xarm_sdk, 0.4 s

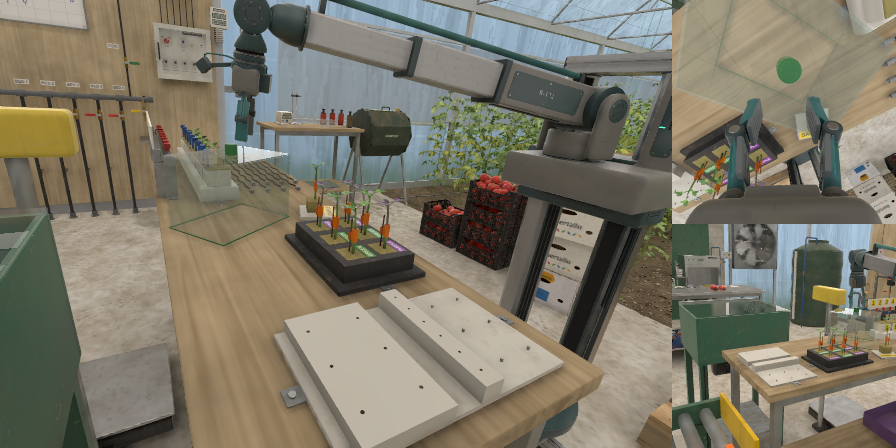R 901 -246 1083, 5 -16 -99, -46 -88 12, 48. Camera 1099 543 1174, -46 -81 -35, -88 47 7
arm.set_servo_cartesian([901.4, -245.7, 1083.2, 172.9, -6.7, -26.6])
arm.set_gripper_position(425)

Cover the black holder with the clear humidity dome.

arm.set_servo_cartesian([925.9, -273.0, 1084.9, 180.4, 0.0, -30.4])
